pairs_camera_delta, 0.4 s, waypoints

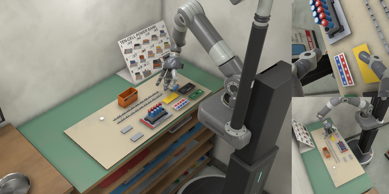R 132 -56 1889, -19 98 1, -28 -7 96, 74, tips 0 -49 176, 30 122 159, 0 48 178, -30 125 157. Base. Camera 1278, 0 -77 -63

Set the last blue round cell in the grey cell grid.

position x=+32 y=-36 z=+76 rotation rx=+16.6 ry=+30.8 rz=-13.2 grip=+1 thumb thumb_x=+0 thumb_y=-1 thumb_z=+0 index index_x=+0 index_y=+3 index_z=-2 middle middle_x=+0 middle_y=-1 middle_z=+0 ring ring_x=+0 ring_y=-1 ring_z=+1 | base forward=+1 left=+0 turn_left=+0.0
